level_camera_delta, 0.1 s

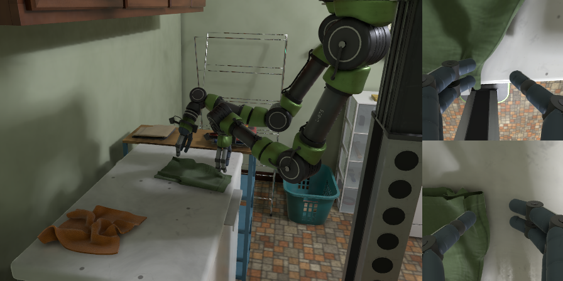R -118 589 1407, -22 97 4, 33 3 94, 40, tips 0 -29 146, 12 28 147, -12 28 147. L 62 596 1277, -1 100 0, 34 1 94, 41, tips 0 30 145, 12 -28 147, -12 -28 146. Base. Camera 1496, 1 36 93, 100 -2 0

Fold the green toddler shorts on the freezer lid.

R505493517500500500500t500500500i500501500m500501500 L503493514501500500501t500501500i500499500m500500500 B500500500
